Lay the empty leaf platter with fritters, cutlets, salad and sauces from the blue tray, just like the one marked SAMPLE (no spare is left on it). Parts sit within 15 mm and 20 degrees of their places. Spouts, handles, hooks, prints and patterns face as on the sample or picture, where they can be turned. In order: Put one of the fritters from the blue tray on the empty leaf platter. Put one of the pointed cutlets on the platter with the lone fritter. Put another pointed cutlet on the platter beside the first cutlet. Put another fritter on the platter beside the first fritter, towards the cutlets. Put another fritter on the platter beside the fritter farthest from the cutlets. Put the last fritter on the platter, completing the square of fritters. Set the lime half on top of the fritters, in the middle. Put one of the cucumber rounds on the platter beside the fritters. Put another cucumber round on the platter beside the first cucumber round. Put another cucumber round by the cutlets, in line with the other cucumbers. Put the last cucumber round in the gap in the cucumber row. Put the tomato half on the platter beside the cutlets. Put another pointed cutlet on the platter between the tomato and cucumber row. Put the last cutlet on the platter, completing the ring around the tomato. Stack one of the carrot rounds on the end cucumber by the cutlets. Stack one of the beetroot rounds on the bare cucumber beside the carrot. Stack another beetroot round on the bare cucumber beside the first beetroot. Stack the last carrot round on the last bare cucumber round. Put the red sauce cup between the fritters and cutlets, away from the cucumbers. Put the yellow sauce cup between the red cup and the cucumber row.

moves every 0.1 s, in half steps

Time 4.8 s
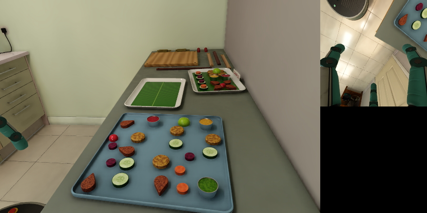C528 R427552307500600500599500486148t500416653i573542653m427542653e392474339

hold
B500500504
B500500513
B500500527
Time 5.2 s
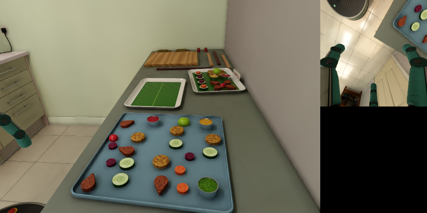C528 R428552309500600500599500489148t500416653i573542653m427542653e392474340

R502500504 B500500541
B500500553
B500500563
B500500571
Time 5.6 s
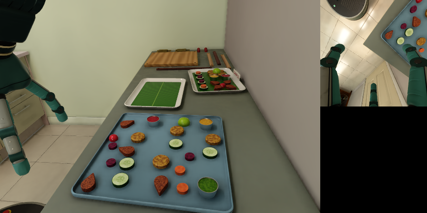C528 R439552331500600500600500504148t500416653i573542653m427542653e398474353

R500500502 B500500576
B500500579
B500500580
B500500579
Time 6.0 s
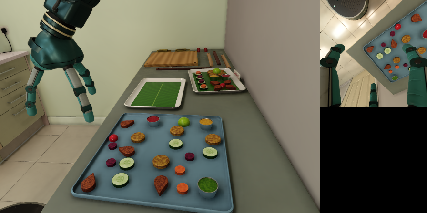C528 R449552363500600500596500527148t500416653i573542653m427542653e404474376

B500500575
B500500568
B500500558
B500500547
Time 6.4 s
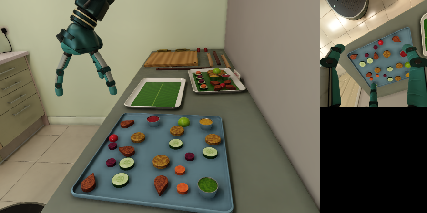C528 R451552392500600500590500544148t500416653i573542653m427542653e404474397

B500500535
R500500496 B500500522
B501500509
R502498496 B507500501
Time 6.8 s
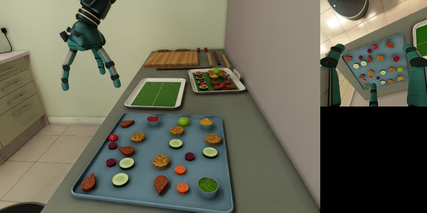C528 R451552400500600500587500549148t500416653i573542653m427542653e404474404

B518500499
B530500500
B542500500
B552500501
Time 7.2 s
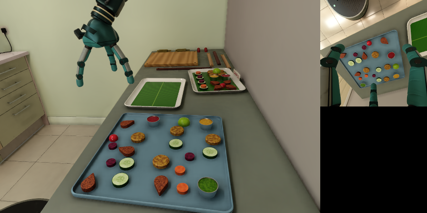C528 R462552406500600500587500549148t500416653i573542653m427542653e413474409

R504504504 B560500501
B565500501
B568500501
B569500501
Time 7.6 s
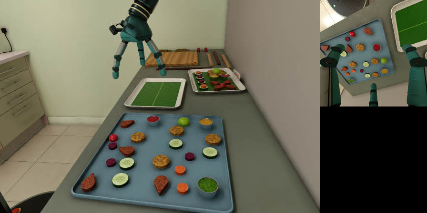C528 R486552419500600500587500549148t500416653i573542653m427542653e436473422

B567500501
B563500501
B558500501
B550500500
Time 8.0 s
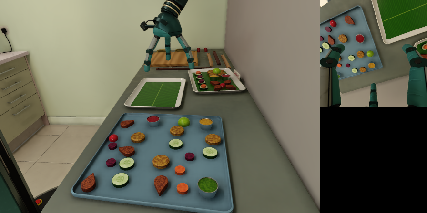C528 R509553433500600500587500550148t500416653i573542653m427542653e459473436

B540500500
B528500500
B516500500
B505500496
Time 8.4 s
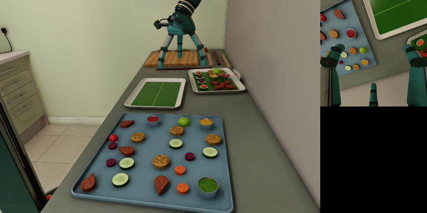C528 R518553438500600500587500550148t500416653i573542653m427542653e470473442

B500500483
B499500464
R500500496 B500500448
R504502496 B500500443
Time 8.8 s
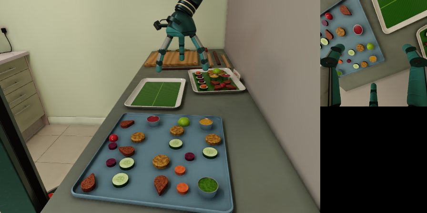C528 R517552421500600500592500540148t500416653i573542653m427542653e471473433

B500500449
B500500463
B500500483
R498498504
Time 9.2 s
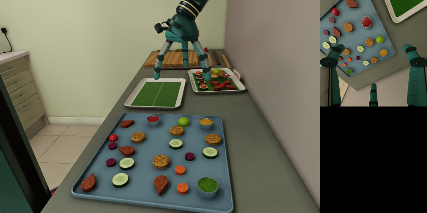C528 R516552407500600500595500531148t500416653i573542653m427542653e471473421

R500500506
hold
hold
hold
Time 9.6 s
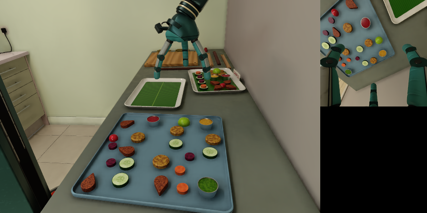C528 R516552409500600500595500532148t500416653i573542653m427542653e471474422

hold
hold
hold
hold
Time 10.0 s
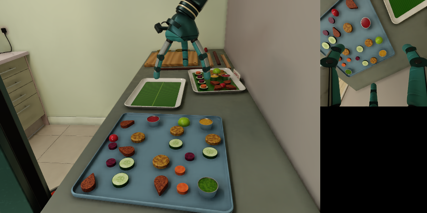C528 R516552409500600500595500532148t500416653i573542653m427542653e471474422

hold
R524506494501494490500t500505500i495497500m505497500
R549512489501488478500t500511500i491495500m509495500
R557514488500486472500t500511500i490494500m510494500e486574499
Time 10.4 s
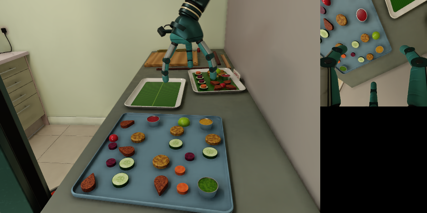C528 R523554407510600501592491537135t500424653i566538653m434538653e470478422

R553510488500484472500t500509500i491495500m509495500e478582499
R530508492505478480500t500506500i491495500m509495500
R508506493513470489500t500505500i491495500m509495500
R487504491522452495500t500505500i491495500m509495500
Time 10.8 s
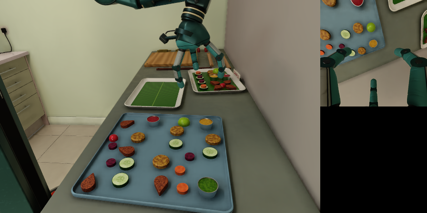C528 R528555406521597510583477552112t500433653i555532653m445532653e466493420

R477500484528436494500t500507500i491495500m509495500
R458492475528420492500t500508500i490495500m510495500
R442484468523408490500t500508500i490494500m510494500
R421482453515398489500t500508500i490494500m510494500
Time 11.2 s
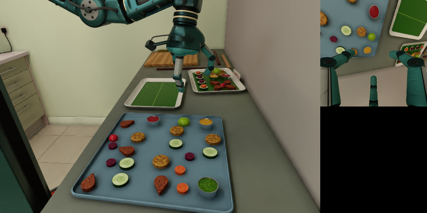C528 R518553401511592537540462583088t500442653i543525653m457525653e458506413

R408484438505390488500t500508500i490494500m510494500
R407494422489390487500t500508500i490494500m510494500
R418504407473396484500t500509500i495497500m505497500
R439530404465412482500t500512500i496498500m504498500
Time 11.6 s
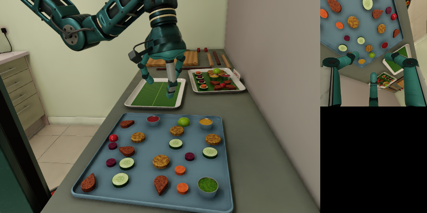C528 R500553384495596529468471590066t500453653i534519653m466519653e445520407

R460562410461430483500t500512500
R477594429463450484500t500503499i494496498m506496498
R489610449471468488500t500502500i499499500m501499500
R496618468480480493500t500502500
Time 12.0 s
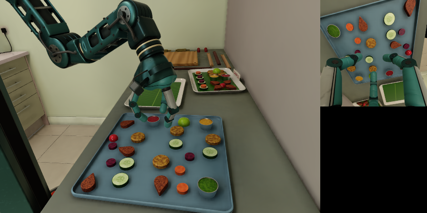C528 R496572369498600505438495579056t500461653i530517652m470517652e431532409

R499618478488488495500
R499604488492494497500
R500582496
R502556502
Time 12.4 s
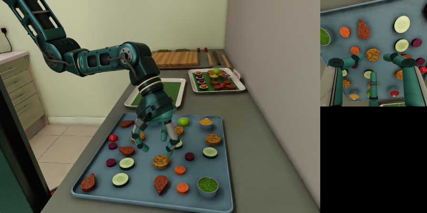C528 R496592367500600500435500576056t500463653i531518653m469518653e426536411

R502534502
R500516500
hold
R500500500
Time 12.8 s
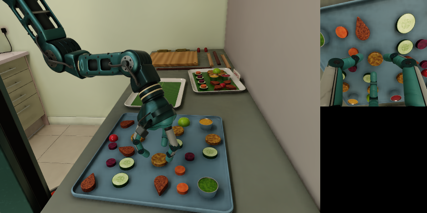C528 R496595367500600500435500576056t500463653i531518653m469518653e426536411

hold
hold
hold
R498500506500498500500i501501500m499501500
